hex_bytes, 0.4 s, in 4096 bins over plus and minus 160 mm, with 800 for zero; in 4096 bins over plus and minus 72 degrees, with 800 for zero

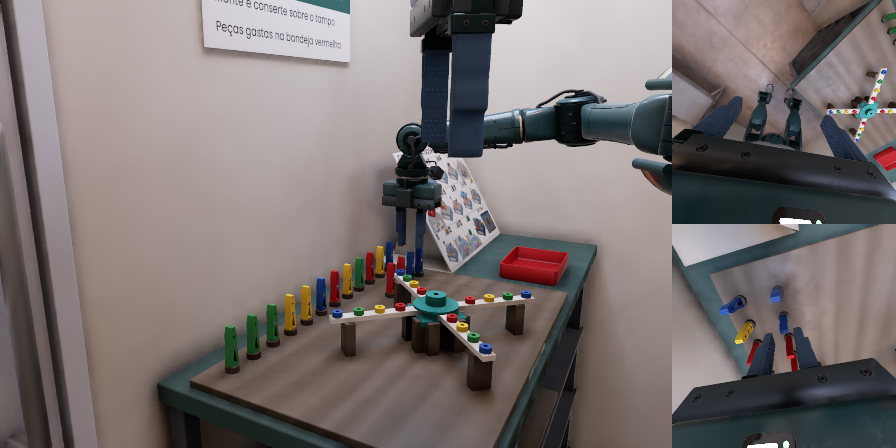R 151 285 1053, 0 100 0, 86 0 -52, 28. L 82 25 398, 0 100 0, 1 0 100, 110. Base. Camera 387, 0 23 97, 100 1 0

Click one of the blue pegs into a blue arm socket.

80A80C97B80080080FBF4800800800800800800000800800800
